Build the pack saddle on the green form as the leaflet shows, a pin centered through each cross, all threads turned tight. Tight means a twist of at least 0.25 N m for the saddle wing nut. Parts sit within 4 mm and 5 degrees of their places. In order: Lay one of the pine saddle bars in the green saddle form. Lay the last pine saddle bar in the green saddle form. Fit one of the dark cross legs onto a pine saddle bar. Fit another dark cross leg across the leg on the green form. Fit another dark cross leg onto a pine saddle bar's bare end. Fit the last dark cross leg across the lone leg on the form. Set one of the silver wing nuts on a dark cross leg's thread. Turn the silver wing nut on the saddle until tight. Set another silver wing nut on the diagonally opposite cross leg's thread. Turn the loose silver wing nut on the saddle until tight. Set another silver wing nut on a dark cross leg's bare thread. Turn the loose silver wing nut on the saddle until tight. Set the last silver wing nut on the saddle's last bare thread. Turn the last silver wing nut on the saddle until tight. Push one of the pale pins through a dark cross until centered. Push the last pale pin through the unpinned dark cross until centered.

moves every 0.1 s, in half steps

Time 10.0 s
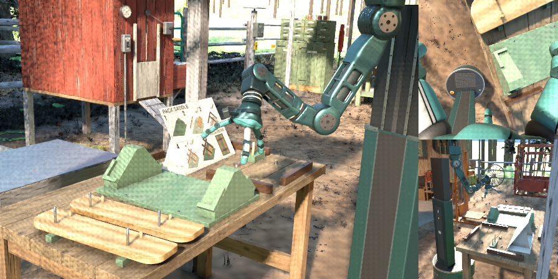C514 R515603605473596503488493599148t500391635i595555637m405555637e585580628

B555499482
B561499479
B566499477
B570499474
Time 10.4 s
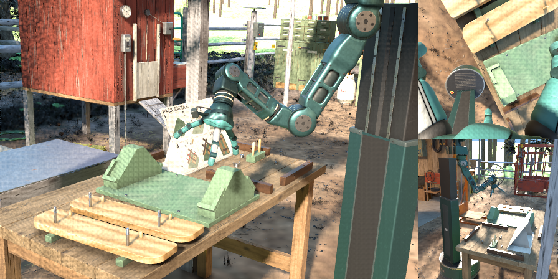C514 R496603600473596505493493600148t500391635i595555637m405555637e563580619

B572498472
R499500502500502500500 B574498471
B576498471
R499500502 B576498473
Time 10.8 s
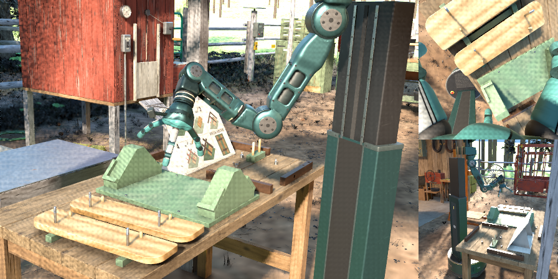C514 R463603596473596508503493600148t500391635i595555637m405555637e536580609

B575498471
B573498472
B570498473
B567499475
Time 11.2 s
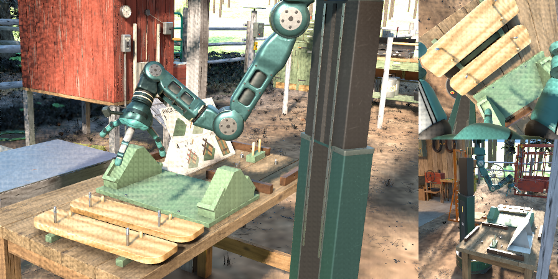C514 R437603595474596510511493599148t500391635i595555637m405555637e508580602

B562499477
B556499478
B550499479
B543499484
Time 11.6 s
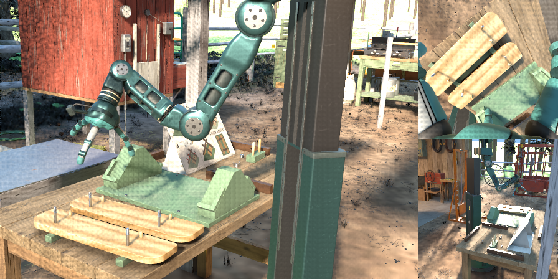C514 R411603596475596511518493598148t500391635i595555637m405555637e485580598

R504498499 B536500487
B528500490
B519500492
B511500494
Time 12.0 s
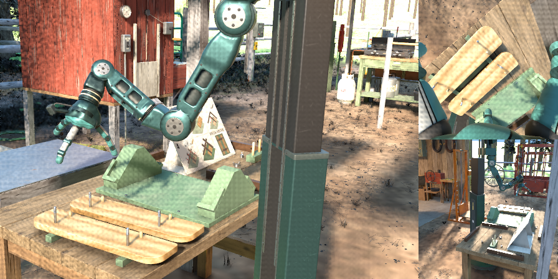C514 R400604596475596512521493598148t500391635i595555637m405555637e474580596

hold
hold
hold
hold
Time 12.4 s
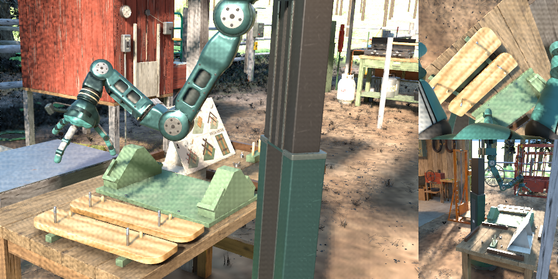C514 R399603596475596512521493597148t500391635i595555637m405555637e473580596

hold
hold
hold
hold
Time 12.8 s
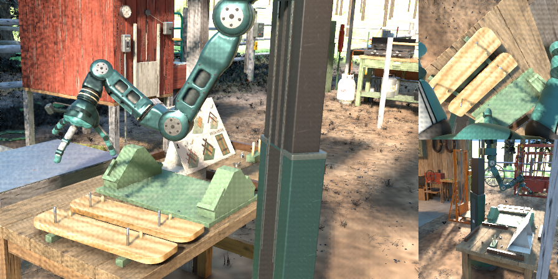C514 R399603596475596512521493597148t500391635i595555637m405555637e473580596

hold
R511520493497504497500t500505505i495497503m505497503
R524544485494510494500
R538572476491514488500t500505504
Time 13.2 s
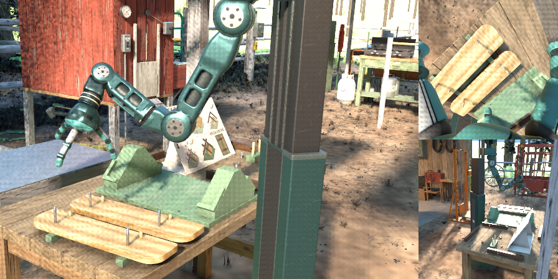C514 R400606596477597511523494597148t500394637i593553639m407553639e476581595

R549586471490518486500t500505504i496498502m504498502
R556594469490520486500t500505504i496498502m504498502
R556596469490522486500i496498502m504498502
R556598469488522485500t500501500i499500500m501500500
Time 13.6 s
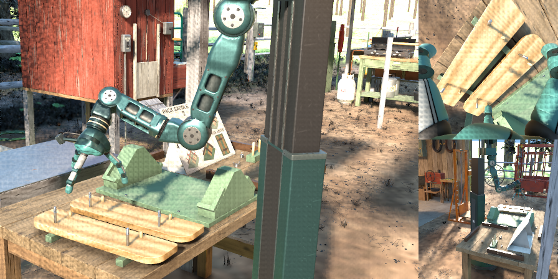C514 R410623590487599507535498594148t500400642i588551642m412551642e488586592

R556600469488522485500t500505502i493496504m507496504
R550592473490518486500t500501501i499500501m501500501
R540582478493514489500t500503502i496498503m504498503
R522568487t500510504i487493506m513493506
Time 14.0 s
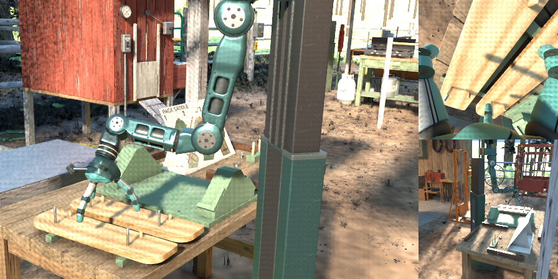C514 R422645583499600501549500587148t500403644i584549644m416549644e497588591

R508554494t500499499i501500500m499500500
R502532501
Rt500493497
hold
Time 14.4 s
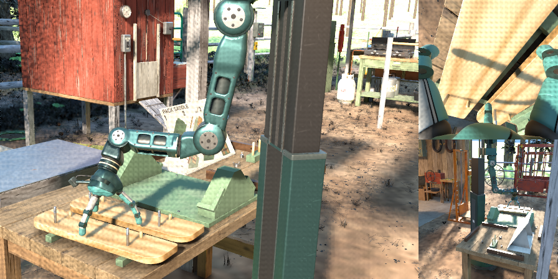C514 R423652583500600500550500587148t500402644i584548644m416548644e497588590

hold
R501512498
R499526497
R499532497
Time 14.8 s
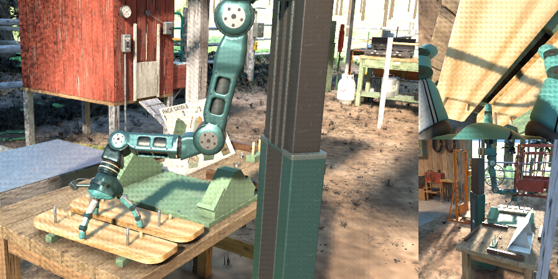C514 R423656582500600500550500587148t500401643i585549644m415549644e497588590

R501532498
R501532498
R501530498
R501518498
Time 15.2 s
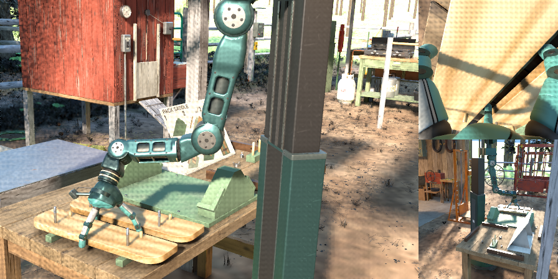C514 R423662582500600500550500587148t500401643i585549644m415549644e496588590

hold
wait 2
Rt500506504i496498503m504498503
hold
Rt500505504i496498503m504498503
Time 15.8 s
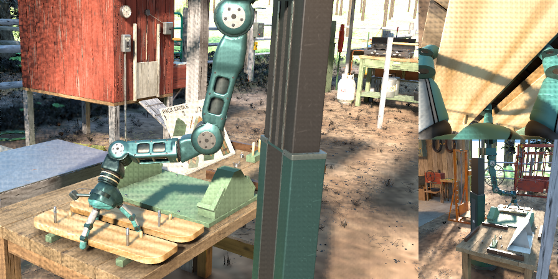C514 R423662582500600500550500587148t500404645i583548645m417548645e496588590

Rt500503502i496498503m504498503
Rt500503502i496498503m504498503
Rt500498499i496498503m504498503
Ri496498503m504498503
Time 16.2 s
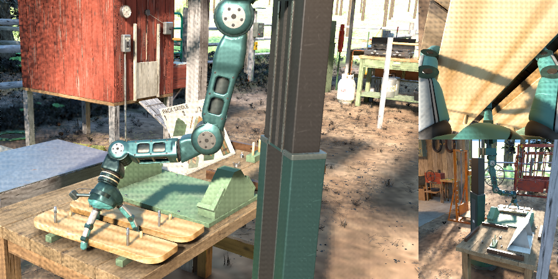C514 R423662582500600500550500587148t500408648i578545649m422545649e496588590

Ri496498503m504498503
Ri495497503m505497503
Ri495497502m505497502
R500500500i494497501m506497501
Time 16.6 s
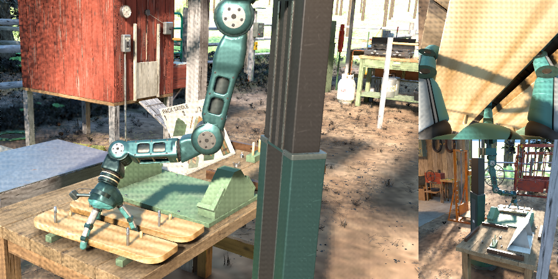C514 R424662582500600500550500587148t500405647i573542652m427542652e496588590

hold
Ri495497500m505497500
Ri495497500m505497500
Ri495497501m505497501
Ri495497501m506497501
Ri495497501m506497501
Ri498499500
Ri501500500m505497500
Rm505497500
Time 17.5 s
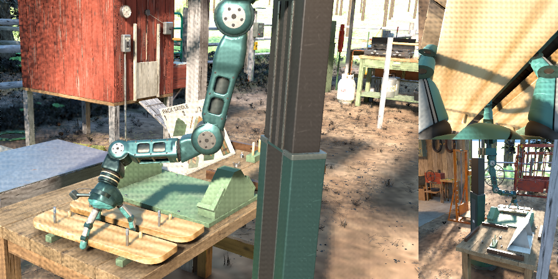C514 R424662582500600500550500587148t500404646i566538652m437537652e496588590

Rm505497500
Rt500518508i493496502m508496502
Rt500520508i490494502m509495502
Rt500519508m509495502
Ri490494502m512493502
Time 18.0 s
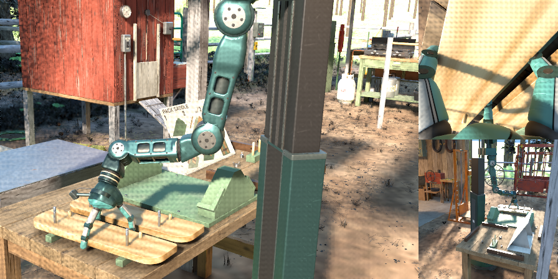C514 R423662582499600500550500587144t500407648i565537653m437536652e496588591

Rt500518507i489494502m513492502
Rt500519507i487493502m515492502
Rt500521507i486493502m516491502
Rt500522508i485492503m517490503
Rt500522508i484492502m518490502
Rt500523508i483491502m519489502
Rt500524508i483491502m520489502
Rt500519507i490496502m512493502
R500492500t500516507i494498502m509495502
R500470500i494498502
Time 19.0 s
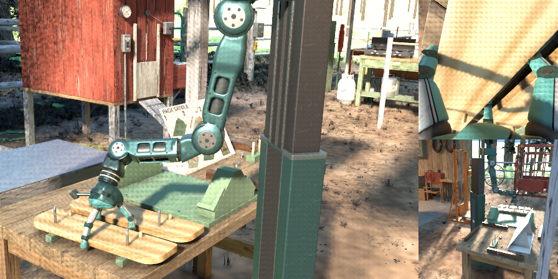C514 R424661582500600500550500587143t500406647i563537653m438536653e496588590

R498448499t499517507i493497502
R498436499t499519507i491496501m511493501
R504430501502496501500t499520507i490496501m512493501
R508428507508488503500t499521508i488495502m513492502
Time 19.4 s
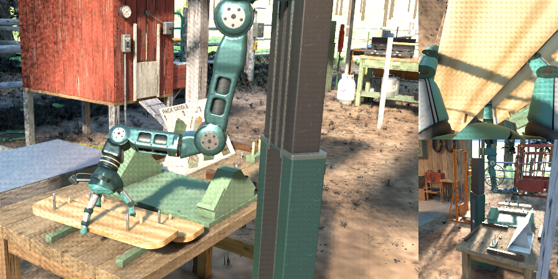C514 R424648582500600502548499588142t500406648i563536653m438536653e498588590

R514426515518478504500t499521508i487494502m514491502
R522424523524470504500t499522508i486493502m516490502
R527426527528464506500t499524508i485493502m517489502
R527432531529462508500t499525508i483492502m518488501
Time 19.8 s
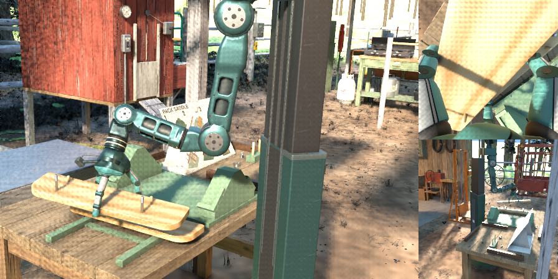C514 R427636587495599516531487594141t500406648i563536653m439535653e501589590

R526440535529462508500t499526508i482491502m519488501
R524448540529462508500t499527508i481491502m520487501
R521460543529462508500t499528509i480490502m520487501
R515468546529462508500t499529509i479490502m521486501
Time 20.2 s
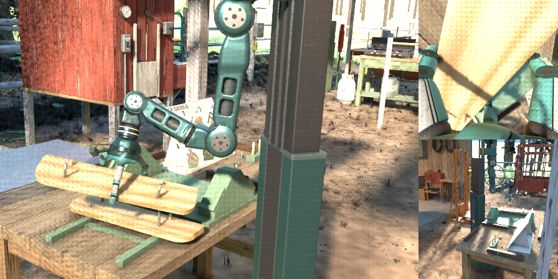C514 R432624597480592535504465594139t500406647i561535653m440534653e505589589

R513478547529462508500t499530510i478489502m522485501
R508488550527462508500t499531510i478488502m522484501
R504498554528462506500t499532510i477488501m523484500
R501500558526460505500t499534510i477487501m523483500
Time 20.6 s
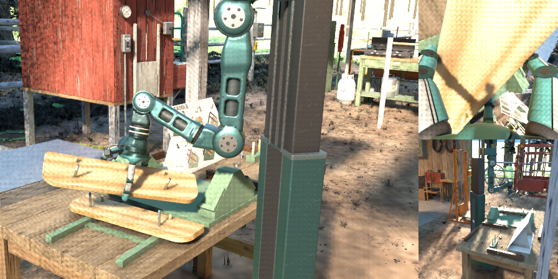C514 R433623608464582544481447583137t500405647i560534654m442534653e511589589

R500504559525460502500t499535510i476486500m524483499
R500504559523458500500t499536510i475485500m525481499
R501504562524458498500t499538510i474485500m525481499
R501504562523458495500t499539511i475484500m525480499
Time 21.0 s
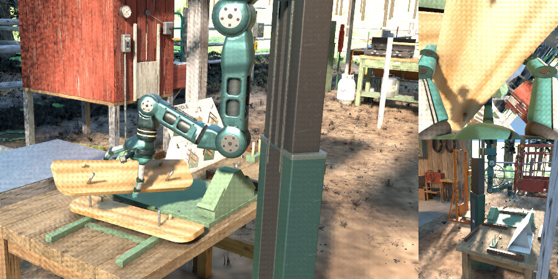C514 R433624620451575545459435564135t500404646i558533654m443533654e514589588

R503502563522458493500t499541511i474484500m526479498
R504500565520458490500t499542511i473483500m527478498
R504498565519456490500t499543511i473482499m527477497
R505498563519456488500t499545511i472481499m528475497
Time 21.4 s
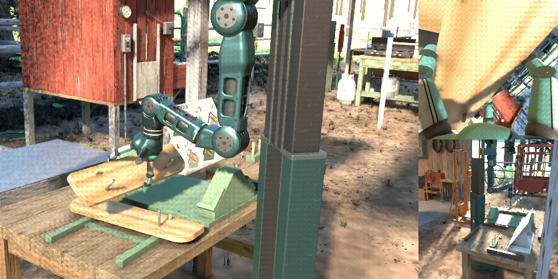C514 R433624633442572539439431538134t500404646i557533654m444532654e512589588

R508496562518458485500t499546511i472480498m529474496
R510494561517458483500t499547511i472479498m529473496
R511492559515458482500t499549511i474480497m530472495
R511492557516460480500t499550511i474479497m530471495
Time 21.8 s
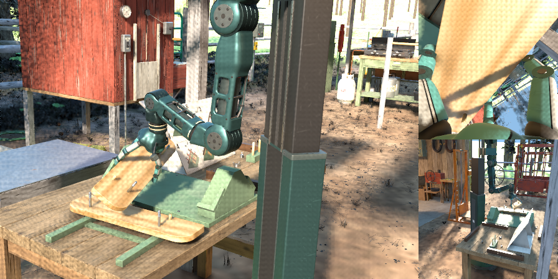C514 R434624644440574531425435512132t500403646i554531655m445532654e507589592

R511492553514462478500t499551511i474479497m530471494
R513492547513462475500t499551511i475479497m529471494
R513492541515464471500t499551511i476479497m529470494
R515496535514466467500t499551511i477478497m528470494
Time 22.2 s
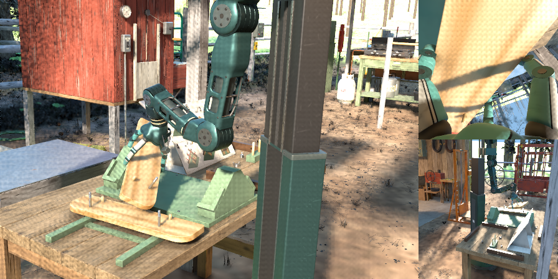C514 R437623655448582522415451481131t500403645i554531655m445531654e501588597

R513498528515470465500t499552511i478478497m528470494
R512502519513472462500t499552511i479478497m528469494
R511506510516476461500t499552512i479478498m527469495
R513508507517478459500t499552511i480478498m527469494
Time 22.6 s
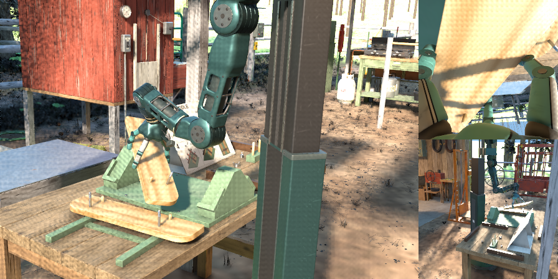C514 R440625659466591523411477460132t500403645i554531655m445531654e495587601

R513510500517480459500t499553511i481478498m526468494
R511510498517480459500t499553511i481478498m526468494
R513512494517482457500t499553511i482478498m526468494
R513514492517484457500t499554511i483478498m525467494
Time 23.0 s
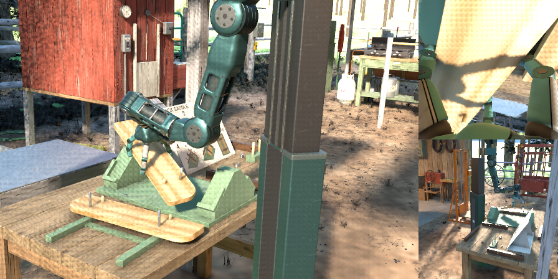C514 R444628659491595530416509447132t500403645i554531655m445532654e491586600

R513516488517484457500t499554511i483478498m525467494
R511516487517484457500t499554511i484478498m525467494
R512516485519484458500t499554511i484477498m525467494
R514516486519484458500t499554511i485477498m525467494
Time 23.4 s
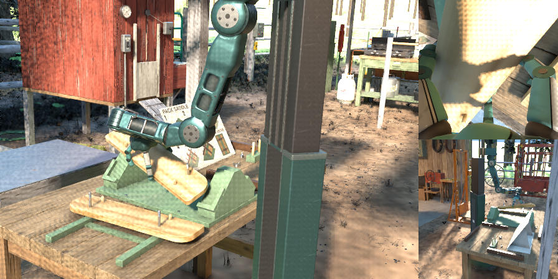C514 R446631657511591541427535441132t500403645i554531655m445532653e488586598

R516518485519484458500t498554511i485477498m525467495
R516520485519484458500t498555511i486476498m525467495
R515520486519484460500t498555511i486476498m525468495
R517522489517486466500t498555511i486476498m525468495
